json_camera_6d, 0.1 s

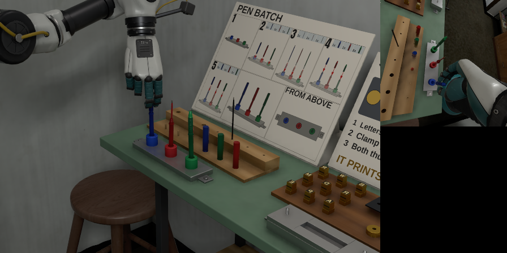R -86 -63 1275, -6 75 66, 17 66 -73, 12, tips 15 33 124, 24 60 126, 6 60 126, -10 41 59, -22 41 54. Base. Camera 579, 0 -92 -40
{"arm": {"position": [-0.086, -0.063, 1.275], "rotation": [0.983, -0.067, 0.170, 0.171, 0.660, -0.731], "gripper": 0.012, "thumb": [0.015, 0.033, 0.124], "index": [0.024, 0.060, 0.126], "middle": [0.006, 0.060, 0.126], "ring": [-0.010, 0.041, 0.059], "little": [-0.022, 0.041, 0.054]}, "base": [0.000, 0.000, 0.000]}

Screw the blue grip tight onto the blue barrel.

{"arm": {"position": [-0.086, -0.062, 1.275], "rotation": [0.951, -0.124, 0.283, 0.294, 0.650, -0.701], "gripper": 0.012, "thumb": [0.015, 0.033, 0.124], "index": [0.024, 0.060, 0.126], "middle": [0.006, 0.060, 0.126], "ring": [-0.010, 0.040, 0.064], "little": [-0.022, 0.041, 0.056]}, "base": [0.000, 0.000, 0.000]}
